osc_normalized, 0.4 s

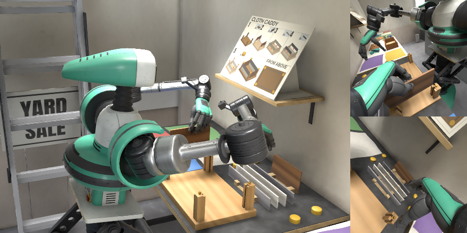R 511 -80 1044, 0 0 -100, 96 30 0, 96, tips 15 -12 123, 21 106 124, 4 106 125, -13 107 122, -28 104 102. L 394 202 1041, -47 -6 -88, 10 99 -12, 0, tips 15 -40 124, 21 -56 126, 3 -53 125, -12 -51 121, -27 -50 109. Base. Camera -305 -1227 1660, 38 86 -34, 92 -40 2

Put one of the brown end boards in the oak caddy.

[0.000, 0.000, 0.000, 0.000, 0.000, 0.000, -1.00, 0.000, 0.000, 0.000, 0.000, 0.000, 0.000, 0.000, 0.000, 0.000, 0.000, 0.000, 0.000, 0.000, 0.000, 0.000, -0.034, 0.015, -0.014, 0.000, -0.006, -0.051, 1.00, 0.000, 0.000, 0.000, 0.000, 0.000, 0.000, 0.000, 0.000, 0.000, 0.000, 0.000, 0.000, 0.000, 0.000, 0.000, 0.000, 0.000, 0.000]
